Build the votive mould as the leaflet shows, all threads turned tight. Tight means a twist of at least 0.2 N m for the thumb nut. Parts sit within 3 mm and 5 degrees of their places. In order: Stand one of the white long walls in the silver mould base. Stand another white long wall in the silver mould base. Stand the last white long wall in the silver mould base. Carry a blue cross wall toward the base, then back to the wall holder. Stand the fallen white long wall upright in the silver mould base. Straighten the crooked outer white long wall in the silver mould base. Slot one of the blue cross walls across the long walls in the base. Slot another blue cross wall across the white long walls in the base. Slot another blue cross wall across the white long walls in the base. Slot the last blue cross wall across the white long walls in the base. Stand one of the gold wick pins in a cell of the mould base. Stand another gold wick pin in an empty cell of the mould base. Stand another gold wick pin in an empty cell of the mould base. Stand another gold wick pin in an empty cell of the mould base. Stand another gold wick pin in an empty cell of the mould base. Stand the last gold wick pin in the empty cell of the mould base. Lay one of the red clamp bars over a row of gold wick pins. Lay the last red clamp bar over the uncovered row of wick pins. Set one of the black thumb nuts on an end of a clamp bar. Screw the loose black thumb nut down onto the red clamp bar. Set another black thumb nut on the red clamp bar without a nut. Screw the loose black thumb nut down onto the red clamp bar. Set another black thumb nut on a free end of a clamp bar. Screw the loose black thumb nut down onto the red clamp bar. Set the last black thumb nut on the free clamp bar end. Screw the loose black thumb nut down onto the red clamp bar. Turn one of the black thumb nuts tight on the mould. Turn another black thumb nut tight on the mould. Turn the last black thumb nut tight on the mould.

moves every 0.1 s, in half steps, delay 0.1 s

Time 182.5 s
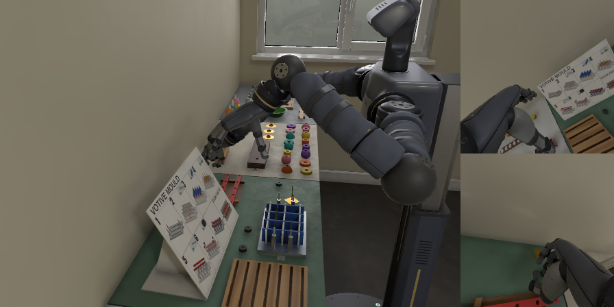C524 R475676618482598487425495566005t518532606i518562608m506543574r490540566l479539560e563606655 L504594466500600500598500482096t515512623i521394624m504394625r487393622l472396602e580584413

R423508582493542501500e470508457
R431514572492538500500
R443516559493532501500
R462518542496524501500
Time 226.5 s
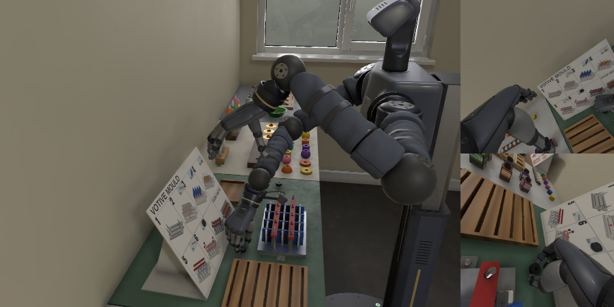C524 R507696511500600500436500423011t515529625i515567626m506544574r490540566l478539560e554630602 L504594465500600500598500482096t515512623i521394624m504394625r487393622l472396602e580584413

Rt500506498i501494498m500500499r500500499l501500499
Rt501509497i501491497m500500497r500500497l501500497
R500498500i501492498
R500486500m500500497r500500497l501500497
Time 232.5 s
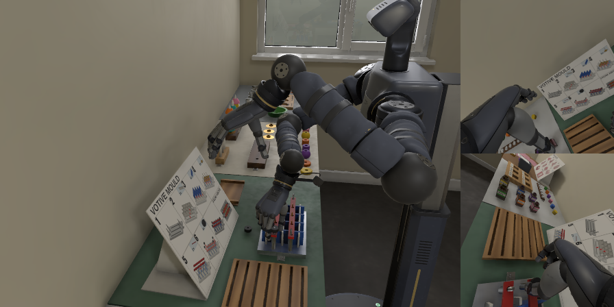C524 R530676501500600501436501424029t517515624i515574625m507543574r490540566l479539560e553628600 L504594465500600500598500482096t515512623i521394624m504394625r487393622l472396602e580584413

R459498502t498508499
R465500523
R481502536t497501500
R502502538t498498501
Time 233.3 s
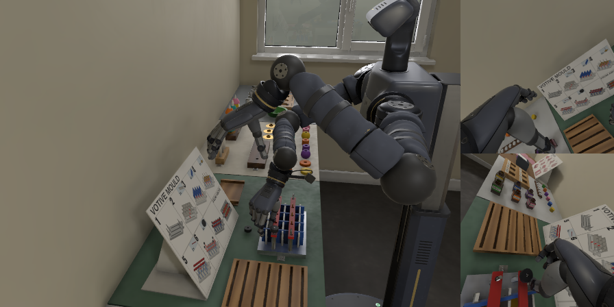C524 R528677508500600501435500424024t509520624i515574625m507543574r490540566l479539560e553628607 L504594466500600500598500482096t515512623i521394624m504394625r487393622l472396602e580584413

R526498463t507496501
R505498458t508501501
R482498462t507506500
R466498480t503507500e493484480
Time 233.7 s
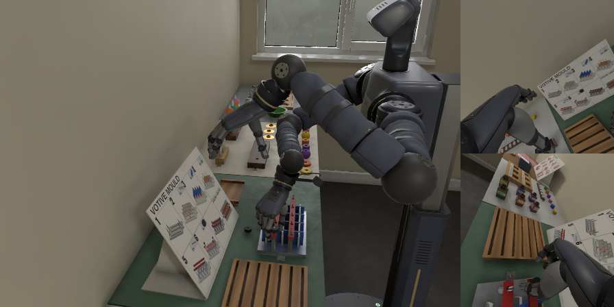C524 R530677501500600501436501423030t518513625i515574625m507543574r490540566l479539560e553628600 L504594465500600500598500482096t515512623i521394624m504394625r487393622l472396602e580584413

R460498501t500507499
R467498524t497505499
R481502536t495503499
R501504540t493499500
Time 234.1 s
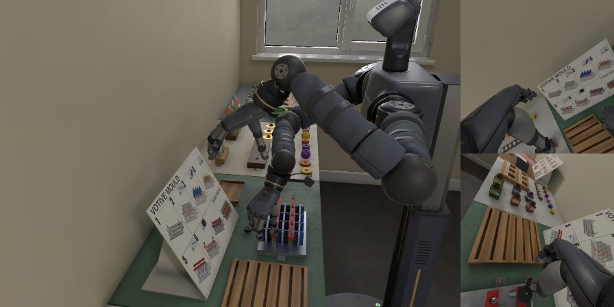C524 R523676503500600500435500424018t520526623i515574625m507543574r490540566l479539560e552626602 L504594465500600500598500482096t515512623i521394624m504394625r487393622l472396602e580584413

R519506537t494495501
R536506522t496491502
R542506502t499488502
R539502481t503489502
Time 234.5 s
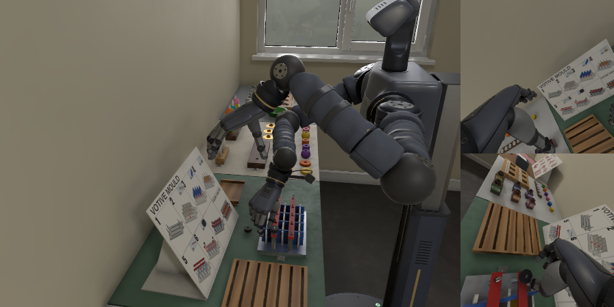C524 R528677508500600501435500424022t508521624i515574625m507543574r490540566l479539560e553628607 L503594466500600500598500482096t515512623i521394624m504394625r487393622l472396602e580584413

R528500465t507493501
R505498458t509499501
R485498462t508505500
R469496480t504509500
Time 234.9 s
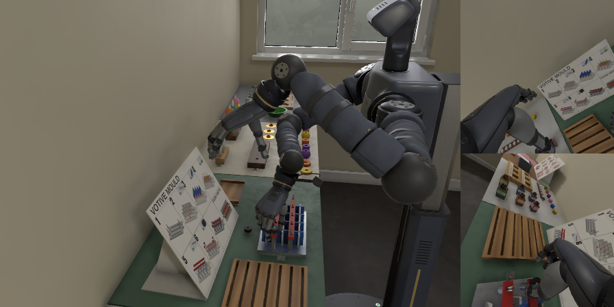C524 R530677501500600501436501424034t517509625i515574625m507543574r490540566l479539560e553628600 L504594465500600500598500482096t515512623i521394624m504394625r487393622l472396602e580584413

R460498501t500511499e492484497
R466500522t497509499
R477502537t494506499
R498504542t492500500
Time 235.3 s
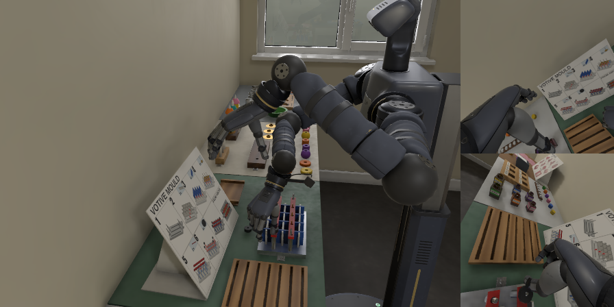C524 R523676503500600500435500424018t521526623i515574625m507543574r490540566l479539560e552626602 L504594465500600500598500482096t515512623i521394624m504394625r487393622l472396602e580584413

R518506538t492495500
R536506522t494491501
R544506501t498489502
R538502480t502490502
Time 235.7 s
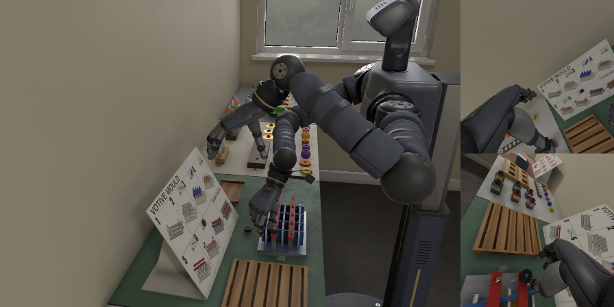C524 R528677508500600501435500424022t508522623i515574625m507543574r490540566l479539560e553628607 L504594466500600500598500482096t515512623i521394624m504394625r487393622l472396602e580584413

R528500465t506493501
R507498459t509499501
R485498462t509506500
R467496478t506511500
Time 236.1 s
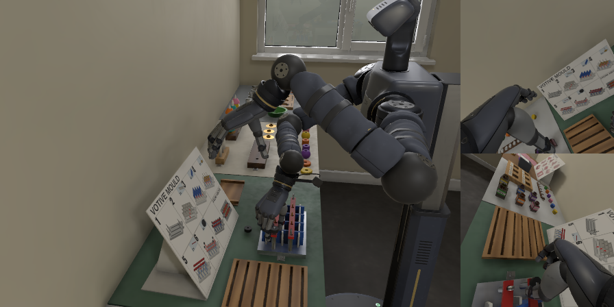C524 R530677501500600501436501424036t516508625i515574625m507543574r490540566l479539560e553628600 L504594465500600500598500482096t515512623i521394624m504394625r487393622l472396602e580584413

R460498498t502513499
R465500521t498512499e492488515
R478502538t494507499
R500504543t493502500
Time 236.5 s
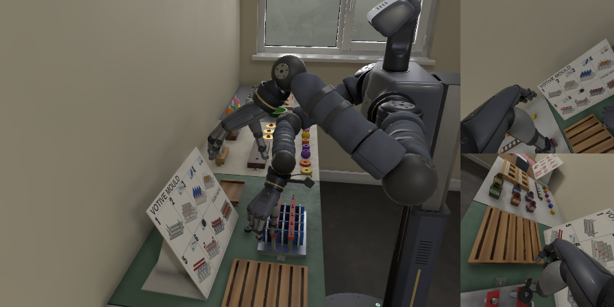C524 R523677503500600501435500424018t520526623i515574625m507543574r490540566l479539560e552626602 L504594465500600500598500483096t515512623i521394624m504394625r487393622l472396602e580584413

R519506537t494497501
R534506520t496492502
R541504504t499489502
R533502495t502489502
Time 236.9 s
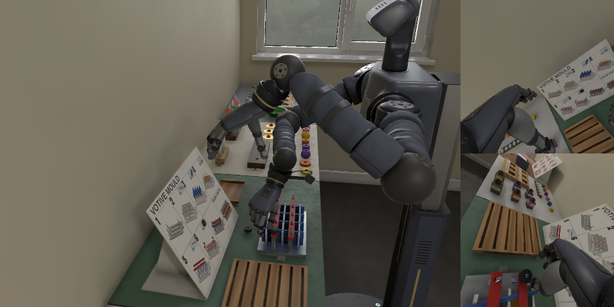C524 R527677508500600501435500424020t508524624i515574625m507543574r490540566l479539560e553628607 L504594466500600500598500482096t515512623i521394624m504394625r487393622l472396602e580584413

R519502494t507492501
Rt508497501
Rt506500500
Rt505502500
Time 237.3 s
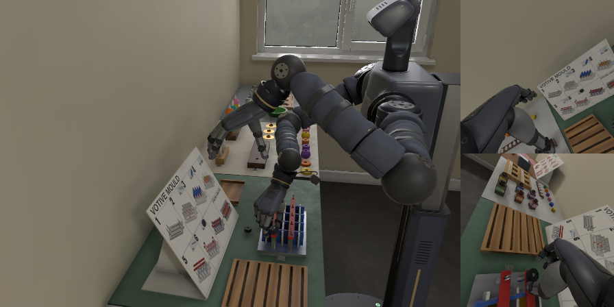C524 R530678508500600501436500424029t515514625i515574625m507543574r490540566l479539560e553628607 L504594465500600500598500482096t515512623i521394624m504394625r487393622l472396602e580584413

hold
R506500492t502504500
R511498477t501505500
R505498466t500505499
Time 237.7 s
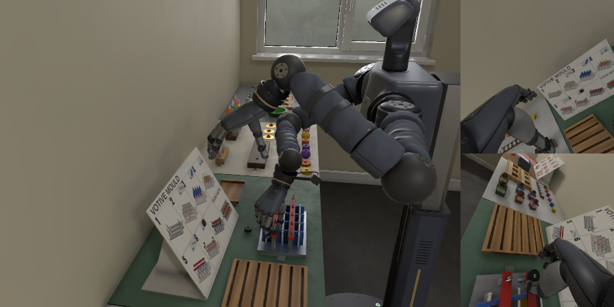C524 R531678506500600501436501423028t517515625i515574625m507543574r490540566l479539560e553629605 L504594466500600500598500482096t515512623i521394624m504394625r487393622l472396602e580584413

R489496464t499506499
R473498476
R462498494t497503500
R464498513e491486508
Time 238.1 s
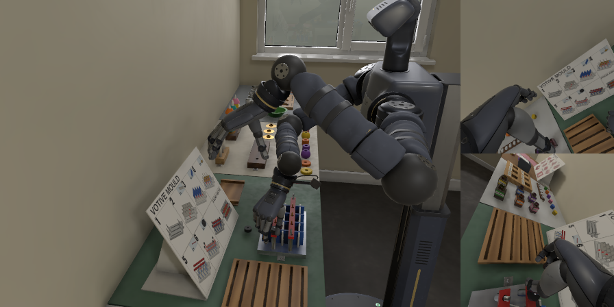C524 R527677500500600501436501424022t518522624i515574625m507543574r490540566l479539560e553628599 L504594465500600500598500482096t515512623i521394624m504394625r487393622l472396602e580584413

R473500530t496500500
R491502538t496498500
R512504538t497495500
R528504526
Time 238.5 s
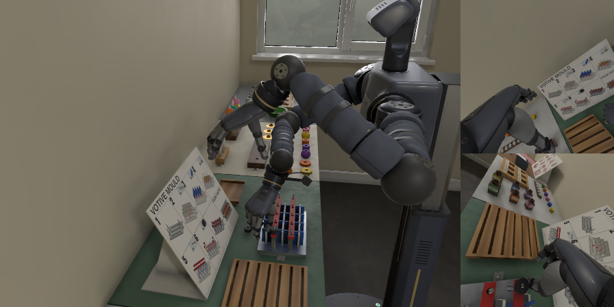C524 R524677507500600501435500424019t513524624i515574625m507543574r490540566l479539560e552627605 L504594465500600500598500482096t515512623i521394624m504394625r487393622l472396602e580584413

R538504509t501493501
R539500490
R532498469t505495501
R515498460t507499500
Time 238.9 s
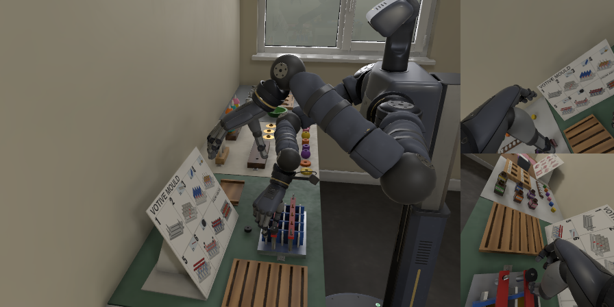C524 R530678506500600501436501424030t510513624i515574625m507543574r490540566l479539560e553629605 L504594466500600500598500482096t515512623i521394624m504394625r487393622l472396602e580584413

R494496460t508504500
R473496470t505508500
R461496489t502509500
R458498513t499507500e491484508
